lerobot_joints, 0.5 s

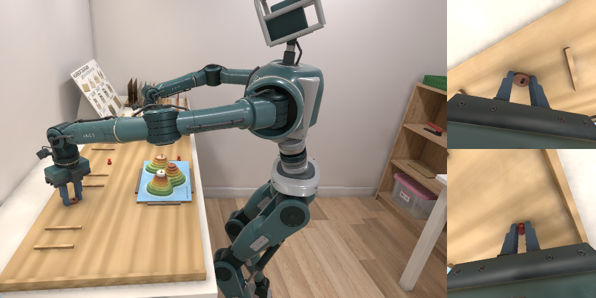R joints 86 12 -103 58 -87 76 44, 573 -81 23, 0 0 -100, 3 -100 0, 14. L joints 85 41 -105 46 100 -74 -14, 585 420 21, 0 0 -100, -31 -95 0, 30. Torso joints 396. Base. Camera 10 1054 574, 18 -89 -42, -97 -24 9
{"right_j1.pos": 85.6, "right_j2.pos": 12.1, "right_j3.pos": -102.9, "right_j4.pos": 58.0, "right_j5.pos": -86.5, "right_j6.pos": 76.2, "right_j7.pos": 44.3, "right_grip.pos": 13, "left_j1.pos": 85.4, "left_j2.pos": 41.5, "left_j3.pos": -105.3, "left_j4.pos": 46.3, "left_j5.pos": 100.4, "left_j6.pos": -74.3, "left_j7.pos": -14.1, "left_grip.pos": 27, "t1.pos": 395.6, "forward.pos": 0.0, "left.pos": 0.0, "turn_left.pos": 0.0}

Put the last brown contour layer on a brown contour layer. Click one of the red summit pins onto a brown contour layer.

{"right_j1.pos": 85.5, "right_j2.pos": 12.1, "right_j3.pos": -102.9, "right_j4.pos": 57.9, "right_j5.pos": -86.5, "right_j6.pos": 76.2, "right_j7.pos": 44.2, "right_grip.pos": 0, "left_j1.pos": 89.7, "left_j2.pos": 46.4, "left_j3.pos": -106.4, "left_j4.pos": 62.7, "left_j5.pos": 97.7, "left_j6.pos": -75.2, "left_j7.pos": -8.5, "left_grip.pos": 17, "t1.pos": 395.8, "forward.pos": 0.0, "left.pos": 0.0, "turn_left.pos": 0.0}
